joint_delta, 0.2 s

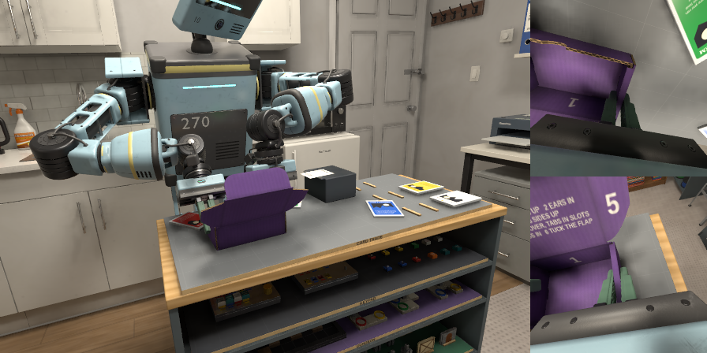R joints 83 34 -88 117 20 -83 84, 518 -112 45, 69 1 -72, 3 -100 1, 9. L joints 108 17 -103 89 78 -74 77, 526 47 51, 18 1 -98, -3 100 1, 9. Torso joints 456. Base. Camera 1167 -229 343, -89 35 -28, 38 92 -5

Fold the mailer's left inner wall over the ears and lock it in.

R501501500504500502499497 L497499494504491502508515
